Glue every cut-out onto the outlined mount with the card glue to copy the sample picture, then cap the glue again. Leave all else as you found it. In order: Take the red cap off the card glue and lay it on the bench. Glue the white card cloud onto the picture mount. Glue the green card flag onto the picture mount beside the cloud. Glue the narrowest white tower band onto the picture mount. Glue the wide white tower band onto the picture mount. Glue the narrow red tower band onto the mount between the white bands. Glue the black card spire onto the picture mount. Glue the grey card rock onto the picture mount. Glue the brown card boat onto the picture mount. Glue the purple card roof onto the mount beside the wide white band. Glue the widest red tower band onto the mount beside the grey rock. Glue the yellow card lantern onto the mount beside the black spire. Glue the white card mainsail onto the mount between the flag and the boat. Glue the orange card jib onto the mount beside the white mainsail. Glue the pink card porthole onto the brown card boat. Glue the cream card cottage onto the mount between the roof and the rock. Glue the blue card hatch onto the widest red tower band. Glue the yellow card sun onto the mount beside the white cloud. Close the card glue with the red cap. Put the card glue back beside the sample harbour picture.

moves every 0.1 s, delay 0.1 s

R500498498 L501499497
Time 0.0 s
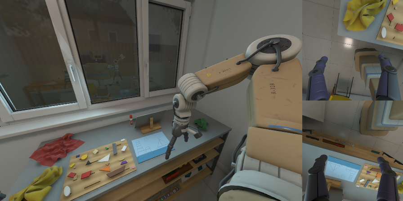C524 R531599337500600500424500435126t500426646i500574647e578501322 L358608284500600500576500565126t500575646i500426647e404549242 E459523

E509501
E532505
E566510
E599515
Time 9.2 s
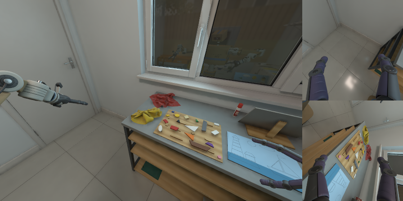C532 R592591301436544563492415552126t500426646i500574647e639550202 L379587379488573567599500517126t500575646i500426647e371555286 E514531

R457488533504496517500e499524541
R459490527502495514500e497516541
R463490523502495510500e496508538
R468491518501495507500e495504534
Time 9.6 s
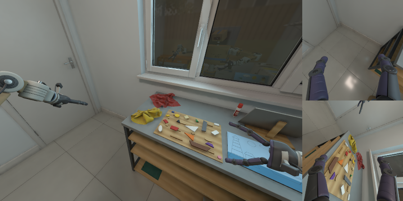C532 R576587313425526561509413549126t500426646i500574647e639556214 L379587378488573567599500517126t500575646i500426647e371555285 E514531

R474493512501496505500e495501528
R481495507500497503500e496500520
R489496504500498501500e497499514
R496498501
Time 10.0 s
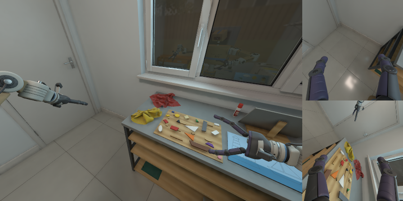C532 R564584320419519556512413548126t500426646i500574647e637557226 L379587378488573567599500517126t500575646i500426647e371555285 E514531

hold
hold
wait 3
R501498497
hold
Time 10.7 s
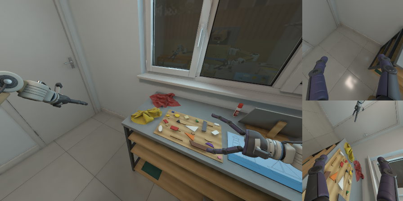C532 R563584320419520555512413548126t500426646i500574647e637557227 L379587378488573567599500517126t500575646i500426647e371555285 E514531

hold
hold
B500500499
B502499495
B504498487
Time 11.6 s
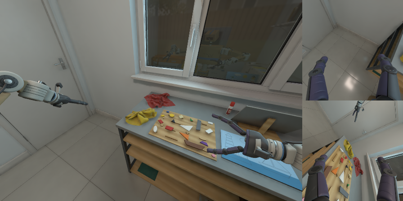C532 R564584320419520555512413549126t500426646i500574647e638557227 L379587378489573567599500517126t500575646i500426647e372555285 E514531

B516490446
B518488439
B519487433
B521487428
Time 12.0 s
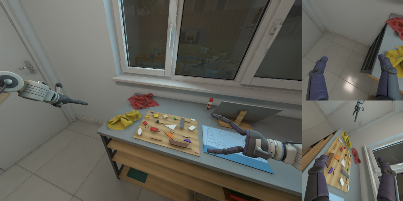C532 R564584320419520555512413549126t500426646i500574647e638557226 L379587378489573567599500517126t500575646i500426647e372555285 E514531

B522486424
B523485422
B524484417
B524484417
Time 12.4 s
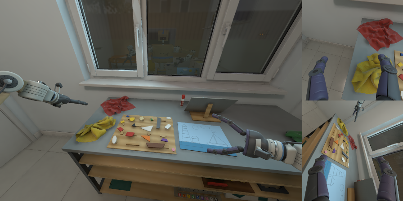C532 R564584320419520555512413548126t500426646i500574647e638557226 L379587378489573567599500517126t500575646i500426647e372555285 E514531

B525483416
B524484417
B524484416
B524484417
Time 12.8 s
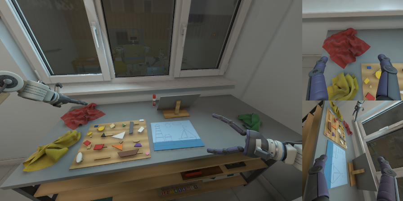C532 R563584320419520555512413549126t500426646i500574647e637556226 L379587378488573567599500517126t500575646i500426647e371555285 E514531

B523485423
B522486425
B520487430
B519487436
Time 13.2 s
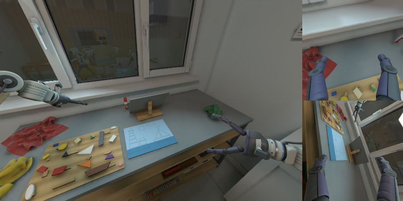C532 R563584320419520555512413549126t500426646i500574647e637556226 L379587378488573567599500517126t500575646i500426647e371555285 E514531

B518488440
B515490448
B513492455
B511494462
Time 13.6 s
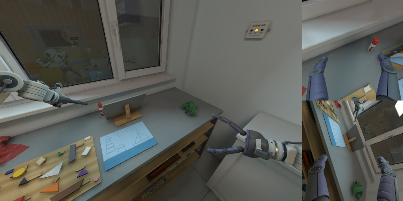C532 R563584320419519555512413549126t500426646i500574647e637556226 L379587378488573567599500517126t500575646i500426647e371555285 E514531

B508495471
B506496480
B504498488
hold
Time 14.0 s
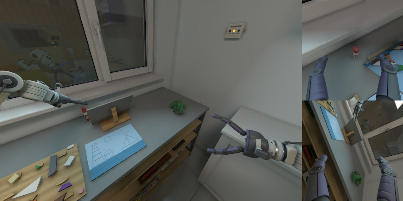C532 R563584320419519555512413548126t500426646i500574647e637556226 L379587378488573567599500517126t500575646i500426647e371555285 E514531

hold
hold
hold
hold
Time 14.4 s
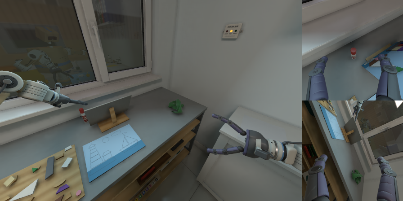C532 R563584320419520555512413548126t500426646i500574647e637557226 L379587378488573567599500517126t500575646i500426647e371555285 E514531

Rt500503500i500497500 L501502502t500497500i500504500
Rt500512500i500488500 L501505506t500488500i500512500
Rt500512500 L502508511t500488500i500512500e505501507
Rt500510500i500489500 L502510513t500490500i500511500e506500508
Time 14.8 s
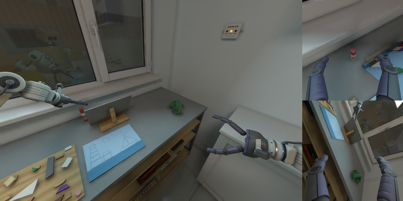C532 R563584320419520555512413549116t500433647i500566647e637557226 L379589380488573567599500517116t500567647i500434647e372555287 E514531

Rt500507500i500490500 L502510513500499500500t500493500i500511500e506501508
Rt500505500i500489500 L502509511t500494500i500511500e507502509
Rt500505500i500489500 L502505508t500495500i500511500
Rt500506500i500489500 L502503505t500494500i500511500
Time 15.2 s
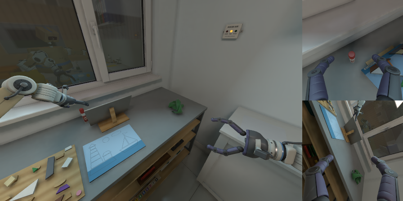C532 R563584320419520555512413549097t500442647i500555647e637557226 L380594386488574567598500518095t500558646i500446647e374556289 E514531

Rt500507500i500489500 L501501502t500493500i500511500
Rt500508500i500489500 L500500500t500492500i500511500
Rt500508500i500489500 Lt500492500i500512500
Rt500508500i500490500 Lt500492500i500505500
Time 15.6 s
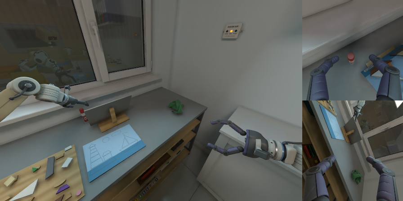C532 R563584320419520555512413548076t500450647i500542647e637557226 L380595388488573567598500518075t500550646i500458647e375556290 E514531

Rt500508500i500495500 Lt500492500i500505500
Rt500508500i500496500 Lt500492500i500504500
Rt500510500 Lt500494500i500501500
Rt500511498i500481495 Lt500489498i500519496
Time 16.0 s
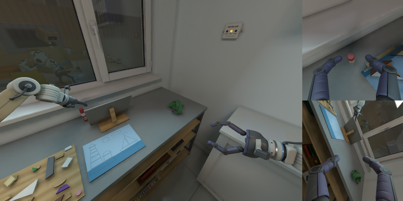C532 R563584320419520555512413548058t500460647i500534647e637557226 L380595388488573567598500518058t500540646i500465647e375556290 E514531

Rt500504499i500499499 Lt500496500i500502500
Rt500501500i500502500 Lt500486497i500519495
L501498499t500500501i500493501
Ri500504501 Li500493501
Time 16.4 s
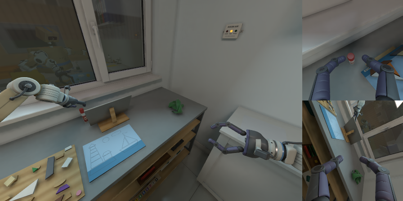C532 R563584320419520555512413549044t500468646i500528646e637557226 L380595387488573567598500518039t500531646i500475646e375556290 E514531

Lt500506501
hold
L500500499t500497500i500503500
L498504500t500492499i500510498
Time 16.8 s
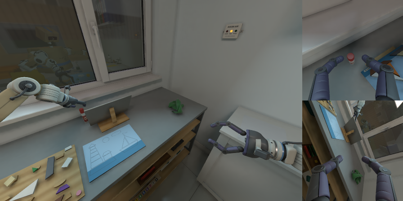C532 R563584320419520555512413549048t500467646i500531647e637557226 L380595388488573567598500518047t500532646i500469647e375556290 E514531

L496509501t500499500i500501500
L495513502501500500500t500494499i500508499
L496517503t500500501i500498501
L497518504
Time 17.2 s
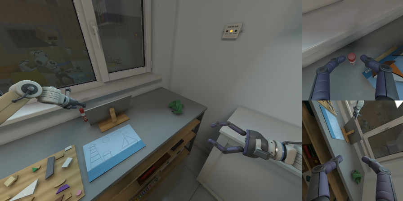C532 R563584320419520555512413549048t500467646i500531647e637557226 L379599389488573567598500518037t500528646i500474646e375558290 E514531

L499516505
L499511503t500501500
L500507502
hold
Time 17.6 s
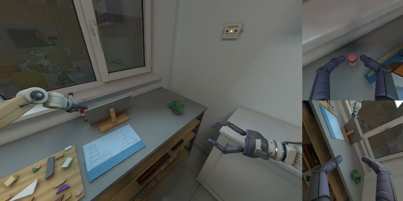C532 R563584320419520555512413549048t500467646i500531647e637557226 L378607391488573567598500518037t500527646i500473647e375558290 E514531

hold
hold
Lt500494500i500505500
hold
Lt500494500i500505500
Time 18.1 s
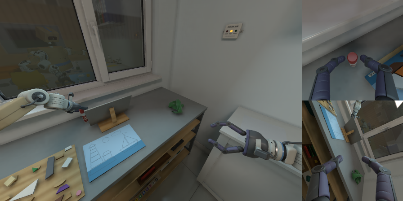C532 R563584320419520555512413548048t500467646i500531647e637557226 L378608391488573567598500518033t500525646i500475647e375558290 E514531

Lt500494500i500505500
Lt500494500i500505500
Lt500494500i500505500
Lt500497499i500504499
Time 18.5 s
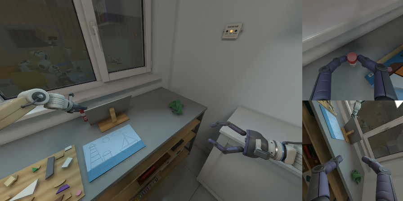C532 R563584320419520555512413549048t500467646i500531647e637557226 L378608391488573567598500518023t500519647i500479647e375558290 E514531

Lt500493497i500512496
Lt500488494i500520492
Li500520492
Lt500486495i500521492
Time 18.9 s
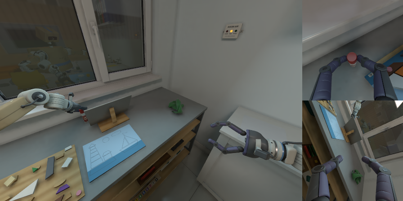C532 R563584320419520555512413549048t500467646i500531647e637557226 L378608391488573567598500518021t500518646i500480647e375558290 E514531

Lt500487495
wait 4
L501497498
L502496498
hold
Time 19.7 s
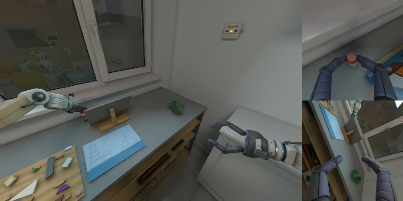C532 R563584320419520555512413549048t500467646i500531647e637557226 L378607391488573567598500518020t500517646i500480646e375558290 E514531

hold
hold
L500496498
L501487496
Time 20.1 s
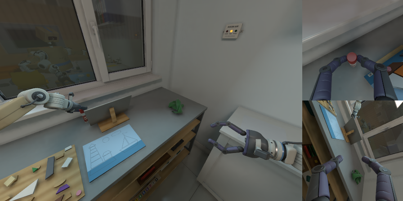C532 R563584320419520555512413549048t500467646i500531647e637557226 L378607391488573567598500518020t500517646i500480646e375558290 E514531

L501477492
L503469482
L505467470
L507477458
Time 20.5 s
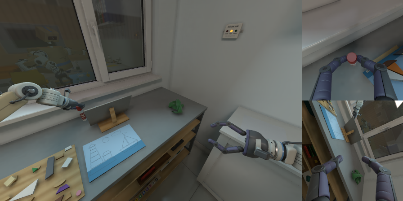C532 R563584320419520555512413548048t500467646i500531647e637557226 L379596384488573568598500518020t500517646i500480646e371553286 E514531

L508489450
L509496445
L510498446
L519498452500500496500
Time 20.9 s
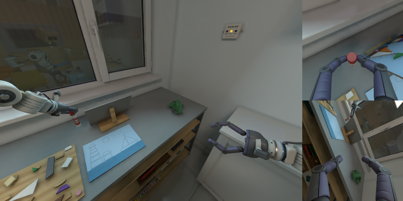C532 R563584320419519555512413548048t500467646i500531647e637557227 L383593363487572568598500518020t500517646i500480646e363544270 E514531

L531498460501499492500
L542499475503499488500
L549499489504499486500
L553499494504499485500
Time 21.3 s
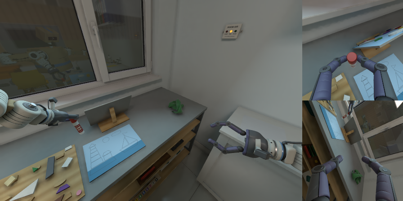C532 R563584320419519555512413548048t500467646i500531647e637557227 L396593352495571570597488519020t500517646i500480646e361539265 E514531

L553498495504498485500
L553498494504498484500
L552498495504499484500e514519528
L552499495503499484500e517518531
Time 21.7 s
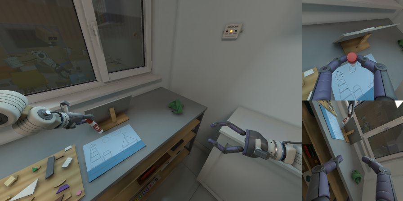C532 R563584320419520555512413549048t500467646i500532647e637557227 L422593350510565575590462520020t500517646i500480646e366548277 E514531

L554498495503499484500e521515535
L554498494502499484500e523509536
L553498494502500484500e526504534
L552498495502500484500e528499532
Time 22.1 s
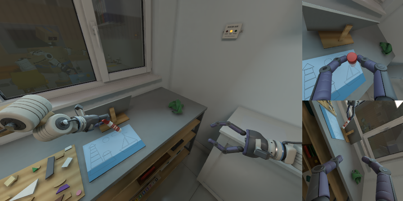C532 R563584320419519555512413548048t500467646i500532647e637557227 L442592349522560577581444520020t500517646i500480646e373553288 E514531

L552498495501500484500e530496532
L552497494500500484500e533493530
L553498494500500484500e536494529
L553498494500500484500e537502525
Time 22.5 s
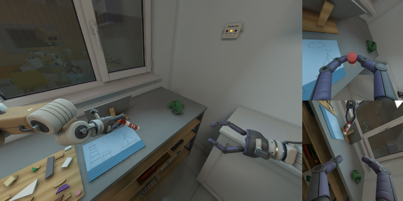C532 R563584320419519555512413548048t500467646i500531647e637557226 L465592347535552578565427519020t500517646i500480646e385551302 E514531

R499500499 L552498494500501484500e530514517
R495501503 L552499493500502484500e522528508
R491503508 L553498492499502484500e514546498
R489504512 L545497493499502486500e505553487
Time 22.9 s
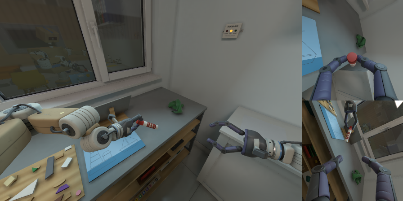C532 R562584321419519555512413549048t500467646i500532647e637557227 L487592345547543577548414519020t500517646i500480646e399555310 E514531

R487505513 L536494495499501488500e504544487
R486506513 L531493496500502489500e509525494
R485506515 L537492497500502487500e522510505
R483508518 L543494499500502485500e536507510
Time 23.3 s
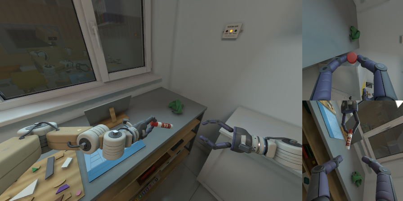C532 R557587327419519555512413548048t500467646i500532647e634559234 L504593343555537575533408521020t500517646i500480646e404573307 E514531

R481509521 L539495500500502487500
R480509521 L529496499500502490500
R483506517 L516497498501501494500
R488503511 L504498498501500497500
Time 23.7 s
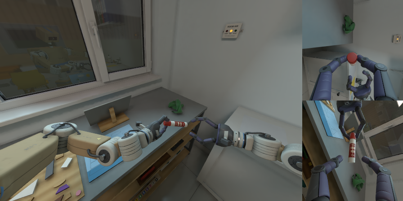C532 R549592336419519555512413549048t500467646i500532647e628563244 L520591342562529573518404522020t500517646i500480646e417576309 E514531

R493501505
R497500501
hold
hold
hold
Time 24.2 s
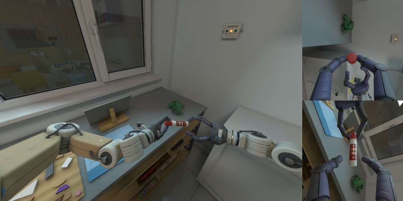C532 R547593338419519555512413548048t500467646i500532647e626565248 L520591342562527573517404522020t500517646i500480646e419576310 E514531

hold
hold
R499498500 L498500498
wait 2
L499499498
hold
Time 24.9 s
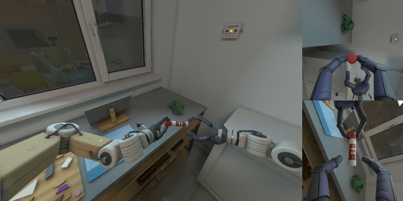C532 R547593338419519555512413548048t500467646i500532647e626565248 L520592342562527573517404522020t500517646i500480646e418576309 E514531

R497499500t500501500i500499500
R493500503501499501500t500507499i500490498
R488501506501498501500t500502500i500498500
R483503510500497501500t500509498i500487497
R480503512500497501500t500502500i500498500
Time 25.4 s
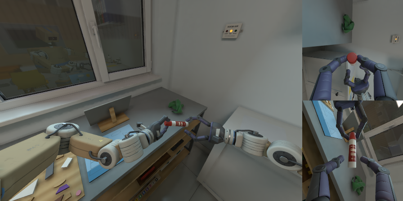C532 R544593340418518554512413548038t500472646i500526646e624566250 L520592342562527573517404522020t500517646i500480646e418576309 E514531

R483503510t500500501i500501501
R489502506501499500500
R495500502
hold
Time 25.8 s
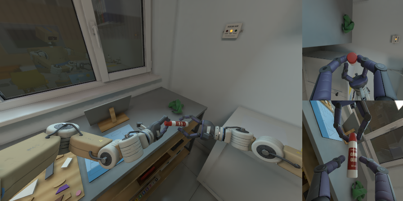C532 R538595344416517551512413548036t500473646i500525646e618568256 L520592342562527573517404522020t500517646i500480646e419576309 E514531

Rt500503500i500498500
Rt500506500i500495500 L499499498
Rt500506500
Rt500506500i500495500
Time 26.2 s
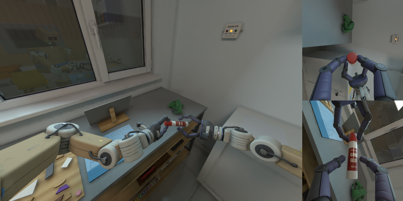C532 R538595345416517551512413548033t500475647i500525647e618568256 L520591342562527573517404522020t500517646i500480646e418576309 E514531

Rt500506500i500495500
Rt500506500i500495500
Rt500501499i500498500
Rt500507497i500490497
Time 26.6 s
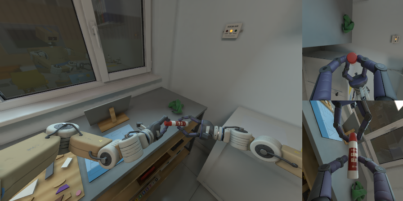C532 R538595345416517551512413548023t500481647i500520647e618568256 L520591342562527573516404522020t500517646i500480646e418576309 E514531

Rt500515494i500478491
Rt500523489i500469484
Rt500522490
Rt500522490i500469485 Li500521491
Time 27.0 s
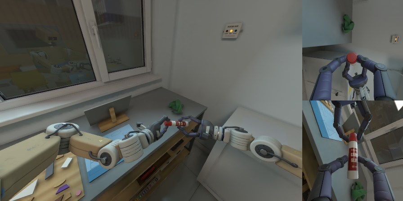C532 R538595345416517551512413548019t500483646i500518646e618568256 L520591342562527573516404522020t500517646i500480646e418576309 E514531

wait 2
Rt500526487i500463480 Lt500483493i500527487
R500499500t500538476i500449461 Lt500470484i500544472
R501499500t500542471i500445454 L498499498t500459472i500555453
R503499500t500542470i500445453 L497499498t500458471i500555452
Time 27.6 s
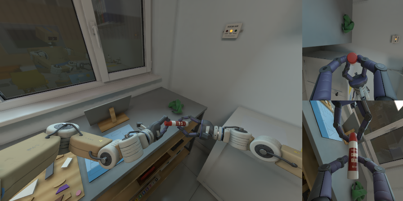C532 R538595345416517551512413548018t500483646i500518646e618568256 L520591342562527573516404522019t500517646i500481646e418576309 E514531

R504499500 L496498497
R506500500t500541471 L495498497
R508500500 L494498498
R510501501 L493498498
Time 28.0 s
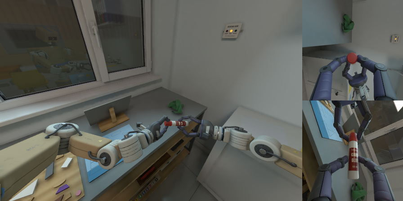C532 R539596345416517551512413548018t500484645i500518646e618568256 L519591342562527573516404522018t500516645i500481646e417576309 E514531

R505499500 L495498497
R504499500 L496499497
R505499500 L496499497
R506500500 L496498497
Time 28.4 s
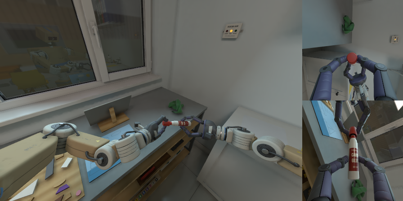C532 R542596345416517551512413548018t500484645i500518646e619568256 L517591342562527573516404522018t500516645i500481646e416576309 E514531

R506500500 L495498498
R506500500 L495498498
R506500500 L495498497
R506500500 L495498497
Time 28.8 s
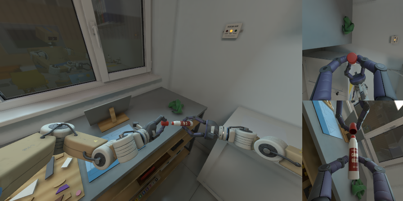C532 R544597346416517551512413548018t500484645i500518646e619568255 L515591341562527573516404522018t500516645i500481646e414576309 E514531

hold
R501499499
Rt500540472i500445452
hold
R500498499t500538475i500446456 L499500498501500501500t500461474i500553456
